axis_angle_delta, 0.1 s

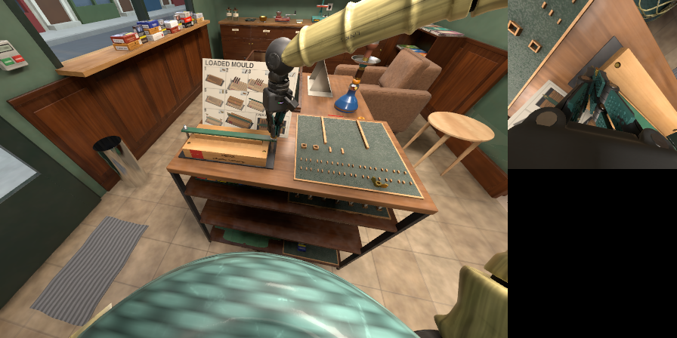R 661 5 124, 0 0 -100, -43 90 0, 4. Camera 128 10 492, 66 9 -74, 13 -99 0

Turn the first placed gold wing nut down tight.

position: -0.2 0.0 -0.1; rotation: 0.00 0.00 -1.00 27.0; gripper: 4.4
